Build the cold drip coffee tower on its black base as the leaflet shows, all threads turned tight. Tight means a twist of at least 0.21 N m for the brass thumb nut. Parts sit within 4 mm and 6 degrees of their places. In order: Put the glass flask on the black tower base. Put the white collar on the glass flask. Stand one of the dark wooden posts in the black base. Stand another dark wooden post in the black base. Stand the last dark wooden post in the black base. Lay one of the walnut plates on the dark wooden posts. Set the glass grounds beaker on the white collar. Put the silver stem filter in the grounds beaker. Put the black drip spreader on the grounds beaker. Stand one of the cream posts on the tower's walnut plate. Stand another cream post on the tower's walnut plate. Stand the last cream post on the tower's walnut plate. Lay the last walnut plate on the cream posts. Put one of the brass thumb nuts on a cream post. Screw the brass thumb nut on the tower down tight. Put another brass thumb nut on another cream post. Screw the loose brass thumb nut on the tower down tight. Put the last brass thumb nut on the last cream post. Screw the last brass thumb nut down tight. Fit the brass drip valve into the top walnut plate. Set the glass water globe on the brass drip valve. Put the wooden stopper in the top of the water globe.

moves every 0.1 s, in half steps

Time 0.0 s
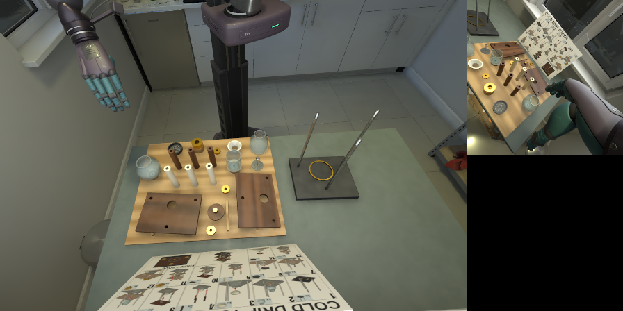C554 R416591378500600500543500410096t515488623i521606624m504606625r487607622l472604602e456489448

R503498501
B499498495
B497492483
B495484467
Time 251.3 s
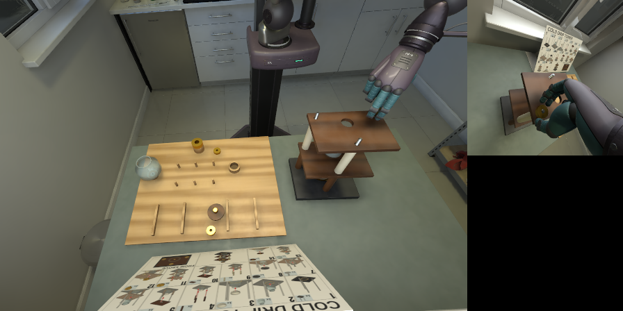C554 R588593350500600501438501422032t515523624i524570625m506571625r490540564l478540556e563506445

R497496503499372501500r500500502
R497496503499380499500l501500502
R497496500499388499500
R497496500499394499500
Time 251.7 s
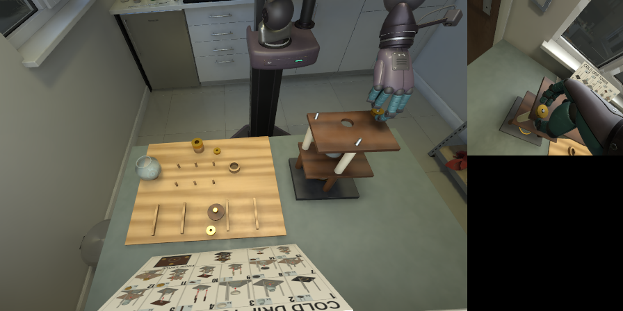C554 R588593351499600501500501400032t515523624i524570625m506571625r490540566l479540558e550502450

R496496499499396499500l500499501e394510467
R494496500499396499500
R494496500500390497500
R494494500500382497500
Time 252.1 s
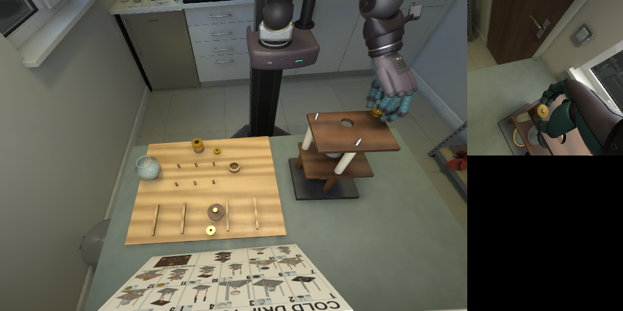C554 R588594351498600500554502416032t515523624i524570625m506571625r490540566l479539559e534505444

R496494501500374494500
R496494501500372494500
R496496501501376493500
R496500501501386496500
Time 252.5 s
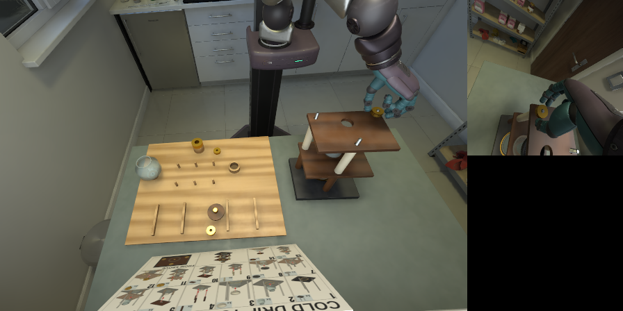C554 R588594351498600499595501469032t515523624i524570625m506571625r490540566l479539559e516517428

R496504501503406497500
R496504501501428499500e492574429
R497504503501454499500
hold
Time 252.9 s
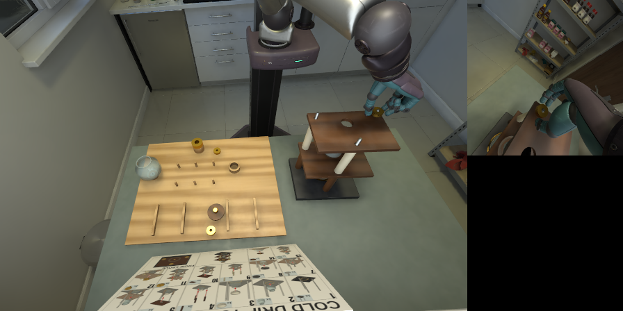C554 R587594351500600499599500514032t515523624i524570625m506571625r490540566l479539559e513529417

hold
hold
hold
R499498501500506500500t500504500i500496500m500496500
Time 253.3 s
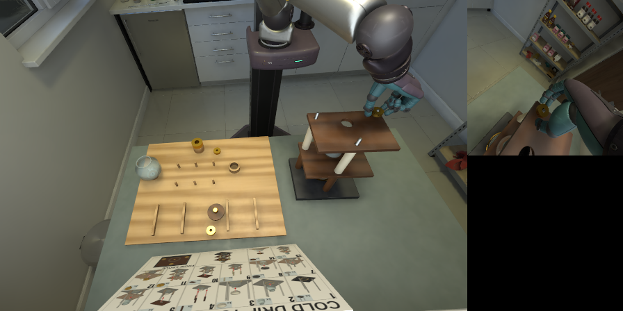C554 R587594351500600500598500517032t515524624i524570625m506571625r490540566l479539559e512531416

R499498501500516500500
R499498501500534500500t500504500i500496500m500495500
R499498501500556500500t500504500i500496500m500495500
R499498501500584500500i500495500m500495500
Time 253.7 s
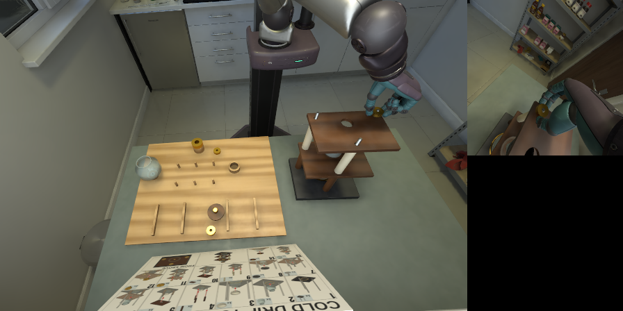C554 R587594351500600500600500498022t514528624i524565626m506565625r490540566l479539559e512527419

R499496501500608500500t500499500i500501500m500495500
R497496503500624500500t502503499i500499499m500499499
R497496503499630499500t503511497i499495498m500497498r500500498l500501498
R500494503497626500500t503517496i499492498m499494497r500500497l501500497
